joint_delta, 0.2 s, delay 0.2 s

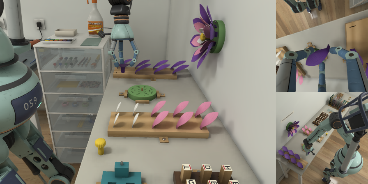R joints -43 28 117 -27 37 14, 326 252 102, 8 -19 -98, 63 77 -10, 49, tips 0 -33 147, 28 16 146, -29 17 146. Torso joints 290. Base. Camera 481 -534 365, -10 89 -44, 99 13 3

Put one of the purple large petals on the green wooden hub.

R590504477599545717498t500501499i499499500m501499500
